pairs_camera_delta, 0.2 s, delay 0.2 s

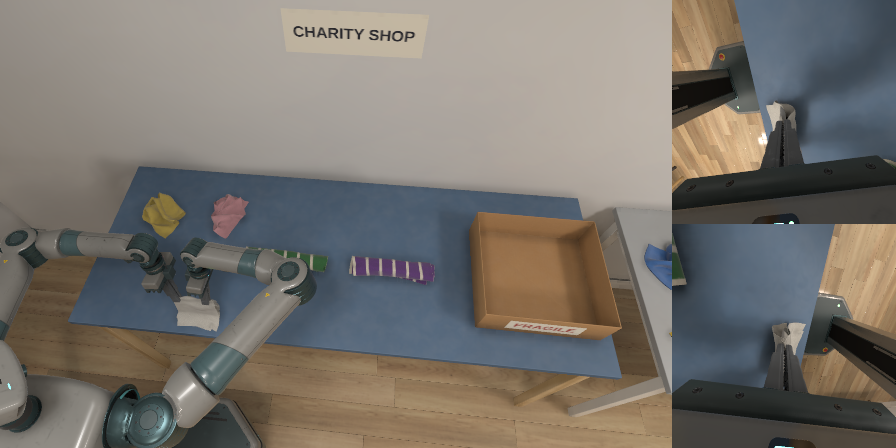R -439 257 1404, -12 67 73, -11 73 -68, 3. L -541 249 1411, 12 69 71, 10 -72 69, 3. Base. Camera 2245, -2 -53 -85

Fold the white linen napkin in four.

R: position x=+5 y=-17 z=+57 rotation rx=-9.6 ry=-0.7 rz=+0.5 grip=+1 | L: position x=+6 y=-17 z=+57 rotation rx=-9.1 ry=-0.7 rz=+0.7 grip=+3 | base forward=+0 left=+0 turn_left=+0.0
